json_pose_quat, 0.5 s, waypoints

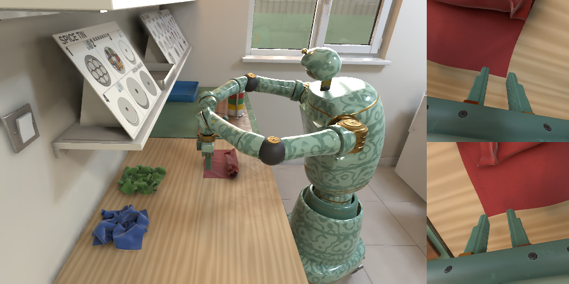R 637 -47 55, -6 0 -100, 9 100 -1, 28. L 637 151 56, -3 -2 -100, -1 100 -2, 28. Base. Camera 615 1111 676, 0 -88 -47, -100 -1 2
{"right": {"position": [0.637, -0.047, 0.055], "rotation": [0.032, -0.047, -0.998, 0.002], "gripper": 0.028}, "left": {"position": [0.637, 0.151, 0.056], "rotation": [0.017, 0.007, -1.000, 0.011], "gripper": 0.028}, "base": [0.000, 0.000, 0.000]}

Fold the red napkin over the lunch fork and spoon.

{"right": {"position": [0.654, -0.051, 0.052], "rotation": [0.002, -0.034, -0.999, 0.001], "gripper": 0.025}, "left": {"position": [0.659, 0.149, 0.054], "rotation": [-0.013, 0.006, -1.000, 0.009]}}
